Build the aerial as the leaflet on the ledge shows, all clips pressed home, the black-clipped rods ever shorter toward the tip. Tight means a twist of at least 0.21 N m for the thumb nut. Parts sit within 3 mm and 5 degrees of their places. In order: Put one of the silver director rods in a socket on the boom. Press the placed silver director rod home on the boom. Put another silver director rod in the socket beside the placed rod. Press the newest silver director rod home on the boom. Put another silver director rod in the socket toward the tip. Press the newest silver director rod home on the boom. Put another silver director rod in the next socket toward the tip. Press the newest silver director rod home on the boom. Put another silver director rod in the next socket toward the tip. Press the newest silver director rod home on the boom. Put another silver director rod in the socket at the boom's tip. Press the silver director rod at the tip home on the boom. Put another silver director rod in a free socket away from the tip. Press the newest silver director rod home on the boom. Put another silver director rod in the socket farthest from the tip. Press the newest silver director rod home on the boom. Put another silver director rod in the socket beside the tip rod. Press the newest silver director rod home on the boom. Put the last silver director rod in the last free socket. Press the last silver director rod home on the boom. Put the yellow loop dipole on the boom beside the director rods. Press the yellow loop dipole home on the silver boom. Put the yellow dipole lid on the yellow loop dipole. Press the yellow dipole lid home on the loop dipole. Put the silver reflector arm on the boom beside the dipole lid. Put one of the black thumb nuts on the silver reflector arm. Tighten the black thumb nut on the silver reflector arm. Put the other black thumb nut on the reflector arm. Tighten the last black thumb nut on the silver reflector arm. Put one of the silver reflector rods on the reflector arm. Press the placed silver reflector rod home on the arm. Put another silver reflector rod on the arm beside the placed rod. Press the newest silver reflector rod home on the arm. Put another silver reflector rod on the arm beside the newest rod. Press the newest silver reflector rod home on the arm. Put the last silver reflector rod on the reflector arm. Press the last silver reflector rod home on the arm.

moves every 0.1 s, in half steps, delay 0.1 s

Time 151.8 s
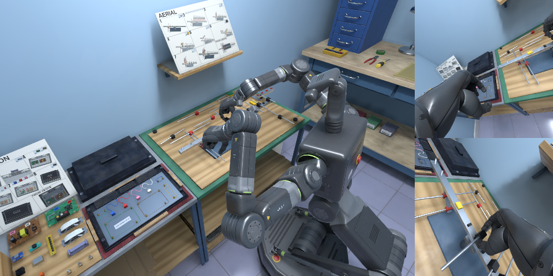C541 R513692509497600503407496536012t515528624i515565625m507545563r490542556l478541551e607643539 L496653412492599506582510444015t515474624i516432625m506456574r490460566l478460560e514660338

R504506500502500504500
R502508500
R502510500
R502508500
R502506502
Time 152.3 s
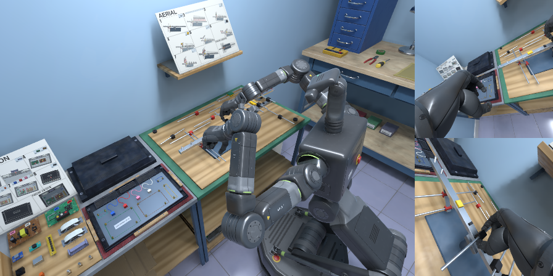C541 R513694509495600504407494536012t515528624i515565625m507545563r490542556l478541551e607644540 L496653412492599506582510444015t515474624i516432625m506456574r490460566l478460560e514660338

R504504500t500513497i502486496r500501499l500501500
R504506500
R502504500
hold
hold
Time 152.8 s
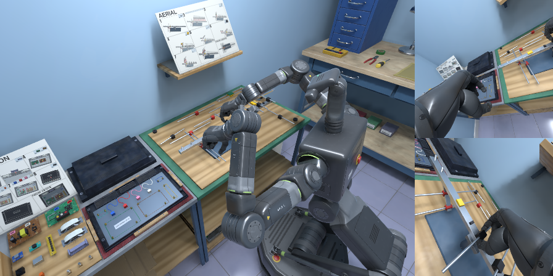C541 R513696509495600504407494536012t514528624i515565625m507545563r490543556l478542551e607645540 L496653412492599506582510444015t515474624i516432625m506456574r490460566l478460560e514660338

R504502502t501507499i501493499
Rt501500500i500499500
Rt500499500i500501500
R502498500t500498500i500501500
R502488500t499498500i500502500
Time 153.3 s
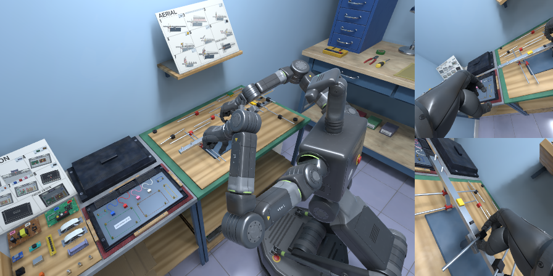C541 R513696509495600504407494536014t514527624i515567626m507545563r490543556l478542551e607645540 L496653412492599506582510444015t515474624i516432625m506456574r490460566l478460560e514660338

R502476500t500497500i500502500e504482494
R500472500t500495500i500505500m500499504r500499504l501498502e498482490
R496476502500500498500t500499500i500501500m500499506l500499503
R488486506496500496500t501500500m499500506r500497504l501498506
R480492511494500496500m499500506r500499505l500499504
